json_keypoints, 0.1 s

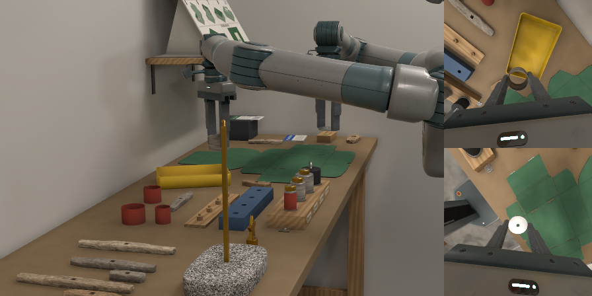R 408 -221 943, 0 0 -100, 76 -65 0, 52. L 680 -41 918, -2 0 -100, 77 -64 -1, 54. Base. Camera 47 1859 1290, 31 -93 -19, -95 -31 -2
{"right": {"points": [407.9, -221.0, 1062.7, 380.7, -198.4, 942.6, 435.3, -244.6, 942.8]}, "left": {"points": [681.7, -40.9, 1038.4, 708.0, -64.4, 917.9, 651.4, -16.9, 918.9]}, "base": [0.0, 0.0, 0.000]}

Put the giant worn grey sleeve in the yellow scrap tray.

{"right": {"points": [407.9, -221.0, 1062.9, 384.5, -201.5, 942.8, 431.5, -241.2, 943.0]}, "left": {"points": [694.9, -45.0, 1005.1, 723.4, -67.6, 885.1, 666.5, -22.4, 885.1]}, "base": [0.0, -0.1, 0.000]}
